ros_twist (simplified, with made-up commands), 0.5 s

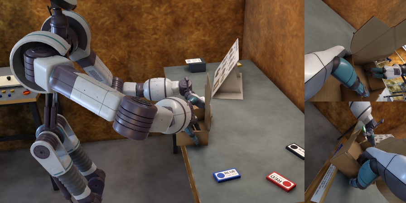R 641 -45 34, 37 -5 -93, 9 100 -2, 44, tips 22 28 153, 29 96 155, 6 90 154. L 656 144 53, -36 -91 -21, -92 31 23, 119, tips 33 12 151, 30 -130 153, 6 -131 155. Base. Camera 487 -1345 946, -4 88 -47, 100 0 -7

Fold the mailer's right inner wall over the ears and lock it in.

right_twist: {linear: {x: 0.000, y: -0.013, z: -0.002}, angular: {x: 0.11, y: 0.02, z: 0.04}}
right_gripper: {position: 0.033}
right_thumb: {thumb_x: 0.001, thumb_y: 0.012, thumb_z: -0.002}
right_index: {index_x: 0.000, index_y: -0.011, index_z: -0.001}
right_middle: {middle_x: 0.000, middle_y: -0.011, middle_z: -0.001}
left_twist: {linear: {x: 0.000, y: 0.000, z: 0.000}, angular: {x: 0.00, y: 0.00, z: 0.00}}
left_gripper: {position: 0.107}
left_thumb: {thumb_x: 0.000, thumb_y: 0.000, thumb_z: 0.000}
left_index: {index_x: 0.000, index_y: 0.000, index_z: 0.000}
left_middle: {middle_x: 0.000, middle_y: 0.000, middle_z: 0.000}
cmd_vel: {linear: {x: 0.000, y: 0.000}, angular: {z: 0.000}}
